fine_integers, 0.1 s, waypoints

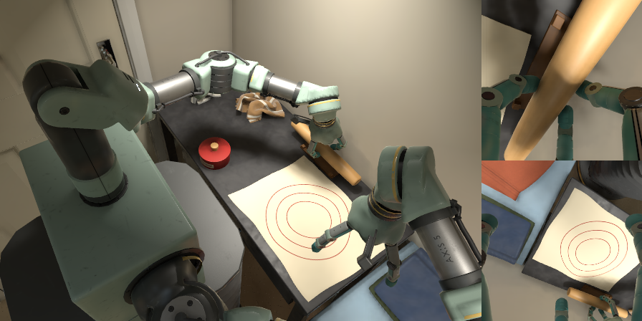R 387 -235 1091, 0 0 -100, 0 100 0, 142, tips 0 -82 147, 71 41 147, -71 41 147. L 640 83 897, 31 0 -95, 47 87 15, 36, tips 0 25 144, 29 -18 147, -18 -5 142. Base. Camera 32 -342 1732, 34 50 -80, 84 -55 2
38701,-23503,109132,-10,-31387,-33,14210,0,-8186,14667,7073,4075,14674,-7074,4075,14674,63997,8335,89682,7328,27419,1173,3593,0,2476,14421,2947,-1811,14735,-1790,-488,14249,0,0,0

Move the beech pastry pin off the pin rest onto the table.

38668,-23401,109135,-8,-31399,-22,14210,0,-8180,14669,7073,4070,14675,-7073,4070,14675,62468,7702,89688,7323,27413,1179,2041,0,1976,14221,1158,-595,14038,-1100,-792,14050,-3,-6,-6
